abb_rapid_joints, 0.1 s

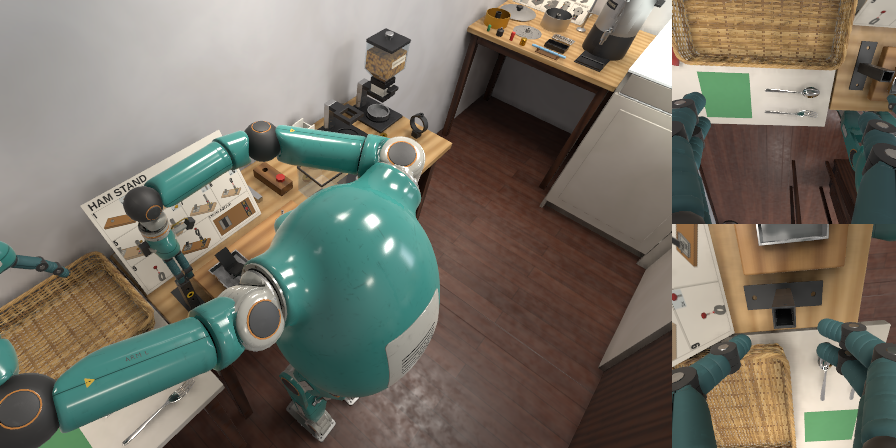R joints 111 -5 -70 66 91 -92 -85, 326 238 192, -1 1 -100, -100 2 1, 57, tips 0 -37 145, 12 37 146, -12 37 146. L joints -31 109 67 93 -69 110 -75, 333 494 380, 0 -1 -100, 0 -100 1, 126, tips 0 75 145, 12 -74 147, -12 -74 147. Torso joints 469. Base. Camera -299 390 1059, 39 -48 -79, -74 -68 4
T_ROB_R: MoveAbsJ [110.9,-4.8,-69.6,66.3,90.9,-91.7,-85.5], vmax, fine, tool0;
T_ROB_R: g_MoveTo 57.0;
T_ROB_R: Set_thumb [0.0,-37.5,145.3];
T_ROB_R: Set_index [11.5,36.5,146.4];
T_ROB_R: Set_middle [-11.5,36.8,146.4];
T_ROB_L: MoveAbsJ [-31.0,108.6,66.5,93.3,-69.0,110.3,-74.5], vmax, fine, tool0;
T_ROB_L: g_MoveTo 126.1;
T_ROB_L: Set_thumb [0.0,75.1,145.4];
T_ROB_L: Set_index [11.5,-74.1,146.5];
T_ROB_L: Set_middle [-11.5,-74.1,146.5];
Set_torso [469.1];
Set_base [0.0,0.0,0.0];

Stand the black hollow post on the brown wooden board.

T_ROB_R: MoveAbsJ [110.3,-4.8,-70.0,66.7,90.5,-91.4,-85.3], vmax, fine, tool0;
T_ROB_R: g_MoveTo 56.4;
T_ROB_R: Set_thumb [0.0,-36.6,145.3];
T_ROB_R: Set_index [11.5,35.7,146.4];
T_ROB_R: Set_middle [-11.5,35.9,146.4];
Set_base [0.0,-0.1,0.0];
